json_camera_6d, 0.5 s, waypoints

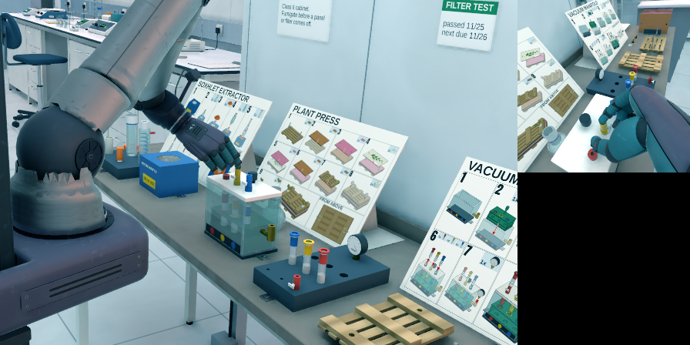R -62 -22 1324, 43 61 67, 68 26 -68, 11, tips 15 28 124, 16 65 125, 6 44 74, -10 40 66, -21 39 59. Base. Camera 1340, 7 -95 -29
{"arm": {"position": [-0.062, -0.022, 1.324], "rotation": [0.591, -0.750, 0.297, 0.680, 0.265, -0.684], "gripper": 0.011, "thumb": [0.015, 0.028, 0.124], "index": [0.016, 0.065, 0.125], "middle": [0.006, 0.044, 0.074], "ring": [-0.010, 0.040, 0.066], "little": [-0.021, 0.039, 0.059]}, "base": [0.000, 0.000, 0.000]}

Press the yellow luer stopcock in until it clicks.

{"arm": {"position": [-0.063, -0.016, 1.326], "rotation": [0.595, -0.746, 0.300, 0.680, 0.268, -0.682], "gripper": 0.011, "thumb": [0.016, 0.028, 0.124], "index": [0.013, 0.068, 0.126], "middle": [0.006, 0.044, 0.073], "ring": [-0.010, 0.040, 0.066], "little": [-0.021, 0.039, 0.059]}, "base": [0.000, 0.000, 0.000]}
